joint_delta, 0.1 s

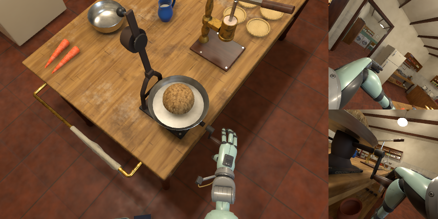R joints -13 41 20 92 28 -19 29, 520 -601 815, 60 -5 -80, 71 -44 56, 96, tips 15 -12 123, 21 105 124, 4 106 125, -12 107 121. L joints 7 36 50 138 60 -78 78, 438 427 1197, 76 -61 -23, -64 -76 -10, 96, tips 15 12 123, 21 -106 124, 4 -106 125, -13 -107 122. Torso joints 392. Camera 253 -383 1785, 41 -2 -91, -11 -99 -3

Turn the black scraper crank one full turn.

R424517564573525473515500t500500500i500501500m500500500r500500500
